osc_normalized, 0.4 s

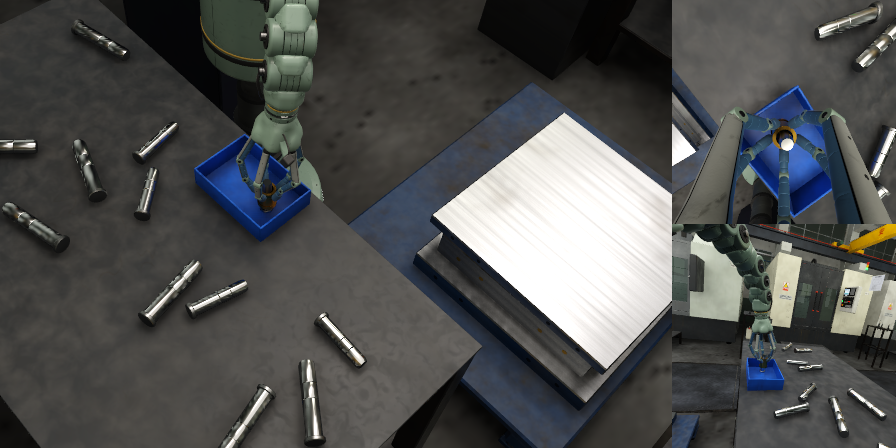R 483 -399 71, 5 -19 -98, -100 -8 -4, 31, tips 0 -20 192, 19 -6 191, 13 18 191, -14 19 191, -22 -7 191. Camera 1151 -1016 1330, -34 44 -83, 70 71 9

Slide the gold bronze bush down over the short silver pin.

[-0.004, 0.000, -0.099, 0.000, 0.000, 0.000, 0.82, 0.000, 0.000, 0.000, 0.000, 0.000, 0.000, 0.006, -0.001, 0.000, 0.006, -0.006, -0.006, 0.000, 0.000, 0.000]
